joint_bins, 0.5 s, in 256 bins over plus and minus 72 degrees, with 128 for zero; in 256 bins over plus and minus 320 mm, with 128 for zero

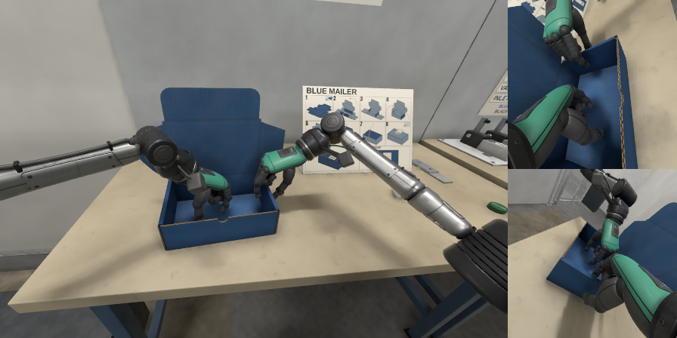R joints 82 39 -50 75 109 -83 -62, 601 -128 55, 0 23 -97, -2 97 23, 16, tips 15 25 124, 15 69 125, 6 45 70, -9 39 63, -21 40 57. L joints 106 33 -89 92 87 -59 3, 584 10 22, -4 8 -100, -55 83 8, 27, tips 15 -18 125, 15 -77 125, 6 -43 74, -10 -40 66, -21 -39 60. Torso joints 125. Base. Camera 224 -16 377, 83 -16 -54, -16 -99 5

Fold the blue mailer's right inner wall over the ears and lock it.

140 125 122 132 117 122 144 111 128 121 128 128 134 128 128 128 130 128 129 129 128 128 129 128 127 128 127 128 126 129 110 128 131 128 128 125 128 128 128 128 128 128 128 128 128 128 128 128 128 128
